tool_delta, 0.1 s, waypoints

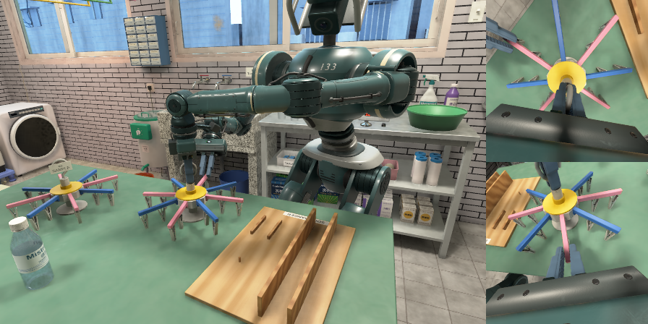R -139 391 894, -13 65 -75, -99 0 17, 12. L -163 343 758, 0 100 0, 21 0 -98, 7. Base. Camera 462, -1 37 93, 100 4 0

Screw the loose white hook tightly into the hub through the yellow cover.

R500500500500500499500 L501500500500500527539 B500500500
